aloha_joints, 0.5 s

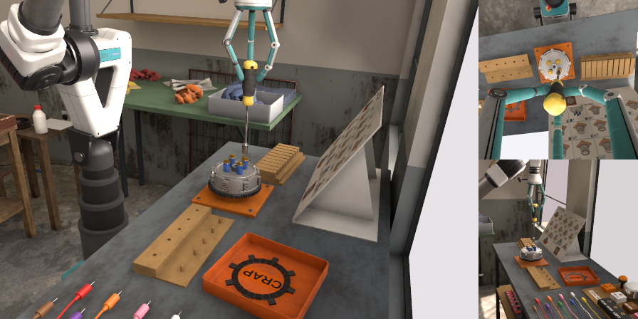R joints 138 20 -99 98 129 -92 20, 507 8 316, 2 -2 -100, 57 82 0, 26, tips 0 -22 199, 12 8 197, -19 10 200. Torso joints 297. Base. Camera 848 -803 482, -37 84 -40, 91 42 4
[2.408, 0.349, -1.733, 1.714, 2.255, -1.608, 0.351, 0.15, 0.000, -0.022, 0.199, 0.012, 0.008, 0.197, -0.019, 0.010, 0.200, 0.297, 0.000, 0.000, 0.000]

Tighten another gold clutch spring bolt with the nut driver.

[2.237, 0.437, -1.515, 1.774, 2.136, -1.735, -0.762, 0.06, -0.001, -0.001, 0.192, 0.004, 0.001, 0.193, 0.006, -0.011, 0.188, 0.298, 0.000, 0.000, 0.000]
